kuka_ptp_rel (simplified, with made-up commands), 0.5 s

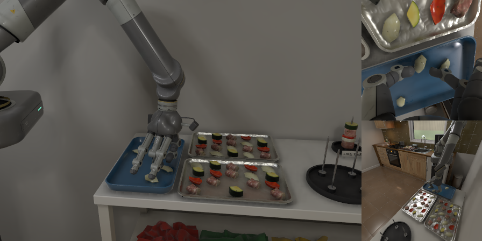R joints -32 44 -31 112 15 43 100, 532 27 27, -9 -11 -99, -57 -81 14, 33, tips 0 -29 158, 30 125 157, 0 27 160, -30 125 156. Torso joints 849. Base. Camera 455 -827 491, 14 93 -35, 99 -15 -1

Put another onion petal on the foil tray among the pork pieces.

PTP_REL {A1 0.73, A2 1.68, A3 0.99, A4 -0.35, A5 1.44, A6 -1.58, A7 -0.14}
GRIP(33.7)
